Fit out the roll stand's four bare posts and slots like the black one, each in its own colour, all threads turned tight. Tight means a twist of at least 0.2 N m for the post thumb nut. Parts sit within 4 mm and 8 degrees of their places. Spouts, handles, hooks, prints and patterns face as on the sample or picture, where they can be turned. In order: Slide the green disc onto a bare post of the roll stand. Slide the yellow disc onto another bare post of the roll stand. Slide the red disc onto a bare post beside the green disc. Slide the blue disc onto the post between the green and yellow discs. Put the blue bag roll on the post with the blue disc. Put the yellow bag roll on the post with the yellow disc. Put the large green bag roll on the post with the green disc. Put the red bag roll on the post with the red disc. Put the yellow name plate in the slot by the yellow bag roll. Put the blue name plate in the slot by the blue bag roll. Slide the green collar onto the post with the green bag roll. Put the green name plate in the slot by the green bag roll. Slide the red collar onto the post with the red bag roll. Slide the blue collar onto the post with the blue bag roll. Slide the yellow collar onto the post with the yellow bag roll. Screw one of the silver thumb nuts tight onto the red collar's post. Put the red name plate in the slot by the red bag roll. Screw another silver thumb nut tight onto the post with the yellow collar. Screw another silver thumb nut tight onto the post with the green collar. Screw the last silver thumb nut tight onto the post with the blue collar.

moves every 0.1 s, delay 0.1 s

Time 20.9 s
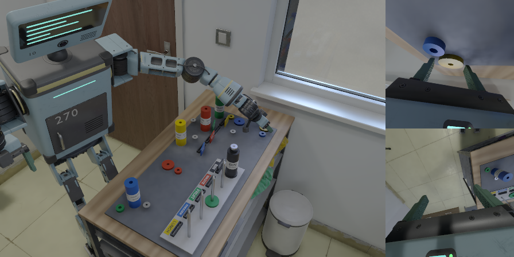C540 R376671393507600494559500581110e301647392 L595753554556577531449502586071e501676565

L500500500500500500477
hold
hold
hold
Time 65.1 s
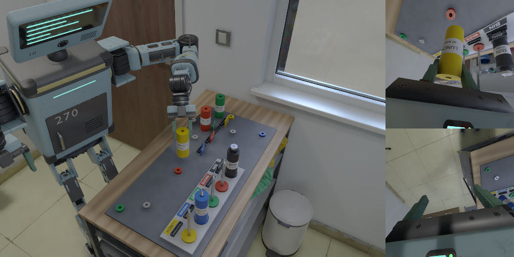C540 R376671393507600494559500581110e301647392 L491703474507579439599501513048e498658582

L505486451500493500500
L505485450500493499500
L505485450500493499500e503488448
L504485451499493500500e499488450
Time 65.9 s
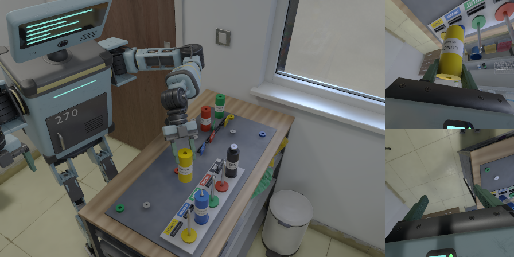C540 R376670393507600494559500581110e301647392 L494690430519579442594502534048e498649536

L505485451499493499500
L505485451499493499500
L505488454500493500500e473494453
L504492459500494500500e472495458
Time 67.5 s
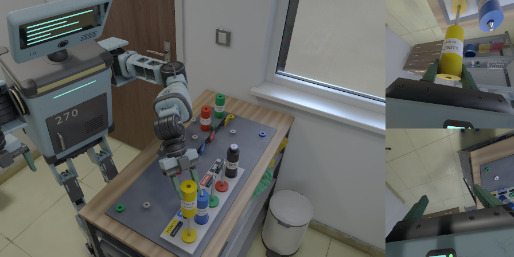C540 R376671393507600495559500581110e301647392 L497692398529579446587502550048e483652505

L500525500
L500532500e501513500
L500537501e500515499
L499536500e499517499
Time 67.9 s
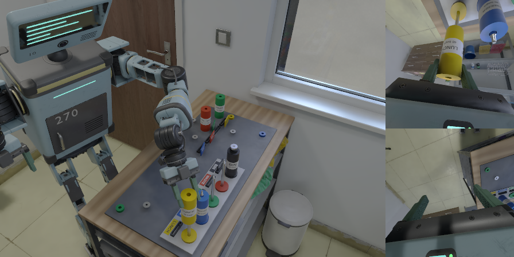C540 R376671393507600495559500581110e301647392 L497704398529579446587502550048e484658505

L499537500e499519498
L500536500e499519498
L500527501e498514498
L500518500e498509499
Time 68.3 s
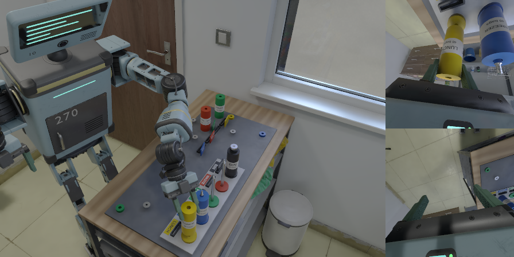C540 R376671393507600495559500581110e301647392 L497719398529579446587502550048e483664504

L499513500
L499512501
L500504500
hold
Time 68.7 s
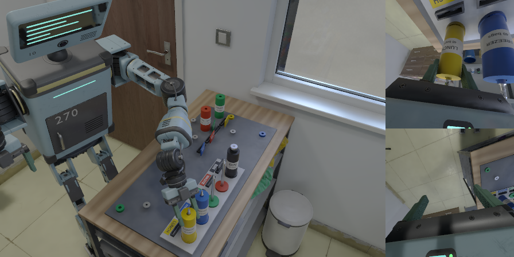C540 R376671393507600495559500581110e301647392 L497725398529579446587502550048e483668504

hold
L500501500500500500513
hold
hold
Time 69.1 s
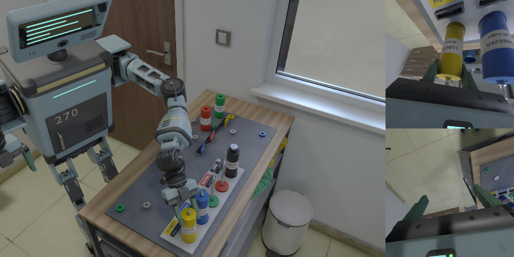C540 R376671393507600495559500581110e301647392 L497726398529579446587502550061e483668504

hold
L500498500
L500490500
L500482500
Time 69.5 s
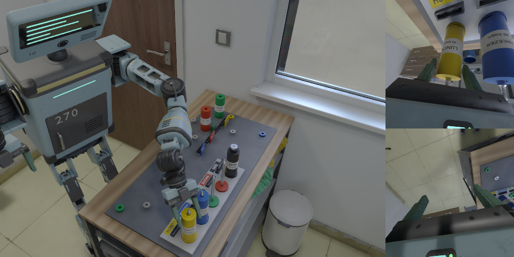C540 R376671393507600495559500581110e301647392 L497724398529579446587502550061e483667504

L500476500
L500472501500500500505
L502467507501499501500
L504466517502497501500e510477514
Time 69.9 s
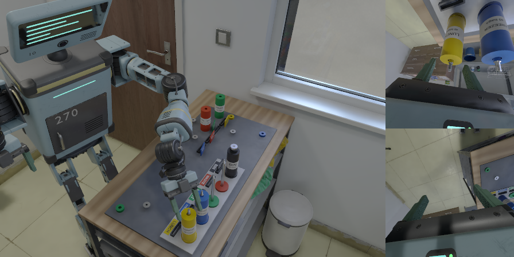C540 R376671393507600495559500581110e301647392 L497712399529579446586502550066e485661506

L507475532502497501500e518479527
L510488545502497502500e524487539
L512497552502497502500e525493545
L512500552502497502500e522495546
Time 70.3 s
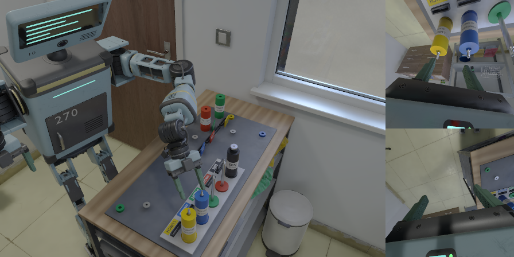C540 R376671393507600495559500581110e301647392 L501704417530581450584502555066e494655522

L511502552502497502500e518497547
L511501552502497501500e515498548
L511500553502497501500e512499549
L512503553502497502500e509500548
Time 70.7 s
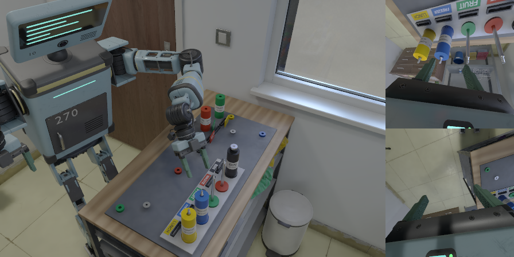C540 R376671393508600495559500581110e301647392 L506704437531582453582502558066e499653537

L512500552502498502500e505499548
L511501552502498502500e502501548
L511501552502497502500e499502548
L511502552502497501500e496503548
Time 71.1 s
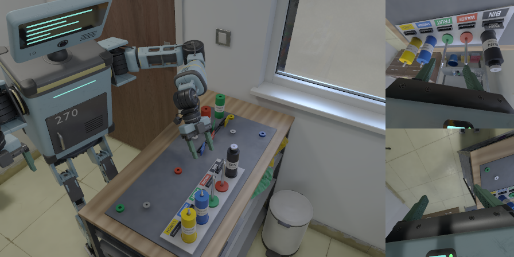C540 R376671393507600495559500581110e301647392 L512705463531585456579503561066e502654564

L511500551502497501500
L511500551502497502500
L511500551502497502500
L511500552502497501500
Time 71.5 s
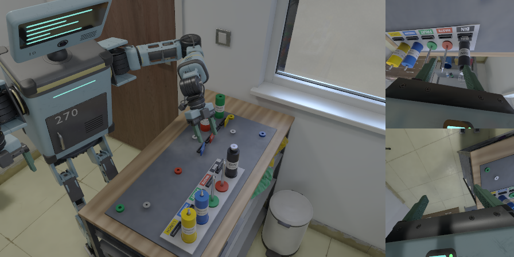C540 R376671393507600495559500581110e301647392 L517705486531586460576503565066e497656586

L511501552502498501500
L511501552502498502500
L512500552502497502500
L512500552502497501500
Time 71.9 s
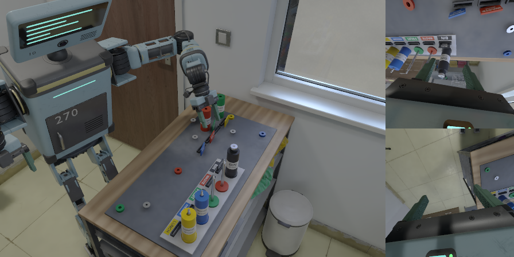C540 R376671393507600495559500581110e301647392 L522705506531587463574503567066e490659600

L511501552502497501500
L511500551502497501500
L511500551502497502500e473510528
L511500552502497502500e473512525
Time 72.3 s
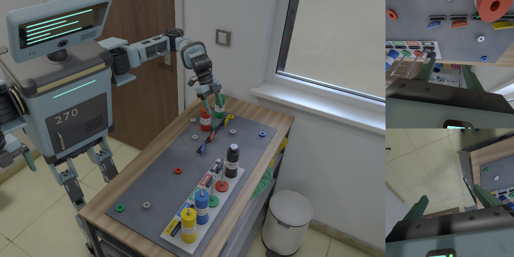C540 R376671393508600495559500581110e301647392 L527705529531589466571502571066e478663616

L511500552502497501500e473512522
L512499551501497501500
L511502552502497502500
L511502552502497501500
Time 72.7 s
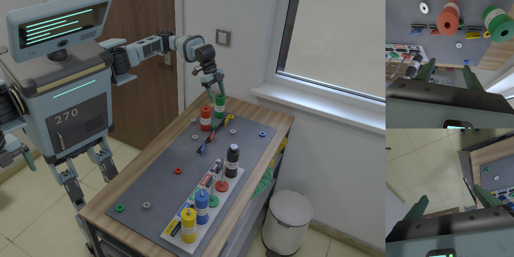C540 R376671393507600495559500581110e301647392 L532705555530591470567502574066e464668628

L511502551502497501500e479507512
L511505550502497502500e483507509
L509517540502497502500e488504506
L506528528502497501500e491504504
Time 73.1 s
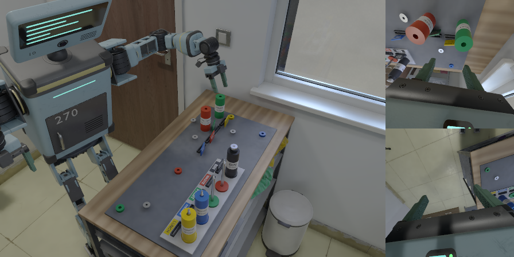C540 R376670393508600494559500581110e301647392 L537708576529592473564502577066e456670632

L503528515502497501500
L501519505
L500510501
hold
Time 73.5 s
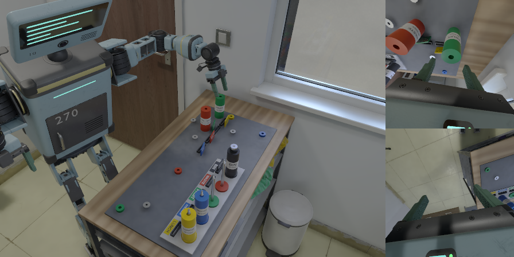C540 R376671393507600494559500581110e301647392 L538717580529592475562501578066e455671632

hold
hold
L500508499
L500516499
L500521500500499500500
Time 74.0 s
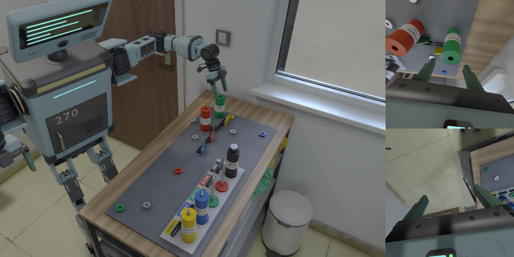C540 R376671393507600495559500581110e301647392 L538720579529593476562501578066e455671632

L500522500
L500520500500499499500
L500516500
L500509500
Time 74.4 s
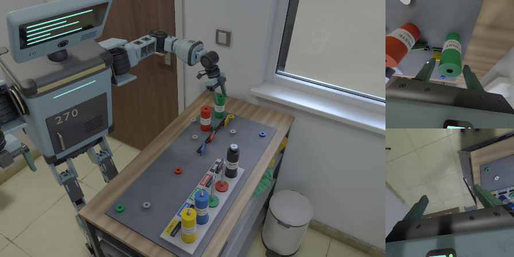C540 R376671393507600495559500581110e301647392 L538729579530592476561501579066e455671632

L501503500
hold
hold
L500500500500500500476
